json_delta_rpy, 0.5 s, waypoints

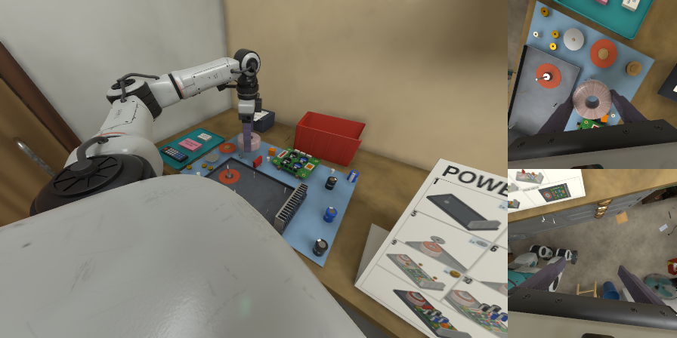R 275 -415 217, 0 0 -100, 0 -100 0, 128. L 396 546 86, 1 0 -100, 60 80 0, 86. Base. Head 58 42. Camera 115 71 441, 40 63 -67, 84 -54 0

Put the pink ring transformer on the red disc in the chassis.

{"right": {"position": {"x": -0.4, "y": -0.7, "z": -0.4}, "rotation": {"roll": 0.1, "pitch": -0.1, "yaw": 0.0}}, "left": {"position": {"x": -104.3, "y": -52.1, "z": 20.0}, "rotation": {"roll": -0.3, "pitch": 0.2, "yaw": 18.5}, "grip": 0.59}, "head": {"pan": -0.1, "tilt": 0.0}}
